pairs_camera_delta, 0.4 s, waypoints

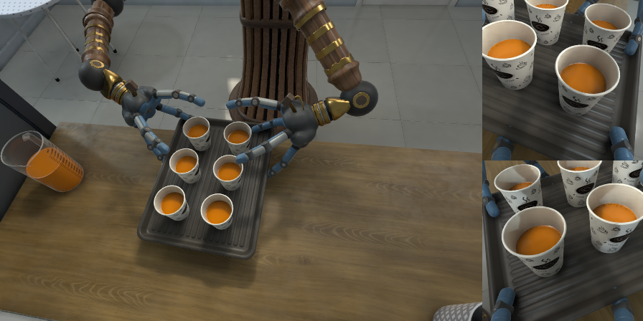R -169 -77 731, 83 56 7, -52 72 47, 195, tips 0 -110 179, 109 0 179, 0 109 179, -110 0 179. L 26 -52 700, -88 33 36, -44 -84 -30, 195, tips 0 110 179, 110 0 179, 1 -108 180, -109 0 179. Camera 717, -8 -48 -87

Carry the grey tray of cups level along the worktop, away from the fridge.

R: position x=+83 y=+12 z=-30 rotation rx=-1.5 ry=-0.4 rz=-2.3 grip=-12 thumb thumb_x=+0 thumb_y=+0 thumb_z=+0 index index_x=+0 index_y=+0 index_z=+0 middle middle_x=+5 middle_y=-25 middle_z=+6 ring ring_x=-3 ring_y=+1 ring_z=-1 | L: position x=+70 y=+9 z=-27 rotation rx=-0.9 ry=-1.0 rz=+1.5 grip=-12 middle middle_x=+5 middle_y=+22 middle_z=+5 ring ring_x=-5 ring_y=+0 ring_z=-2
